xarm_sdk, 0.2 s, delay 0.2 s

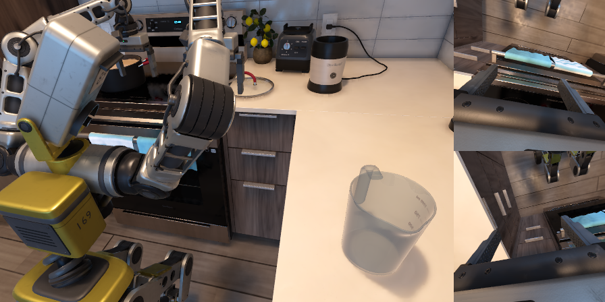R 219 -339 1133, 0 0 -100, 0 100 0, 110. L 404 -4 1101, 0 0 -100, 0 100 0, 110. Camera -374 -545 1382, 78 26 -57, 26 -96 -8
right.set_servo_cartesian([219.3, -338.6, 1133.2, 180.0, 0.0, -180.0])
right.set_gripper_position(850)
left.set_servo_cartesian([403.9, -4.2, 1100.6, -180.0, 0.1, -179.9])
left.set_gripper_position(850)

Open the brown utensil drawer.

right.set_servo_cartesian([219.4, -338.8, 1158.6, 180.0, 0.0, -180.0])
left.set_servo_cartesian([403.9, -4.1, 1125.8, -180.0, 0.1, -179.9])
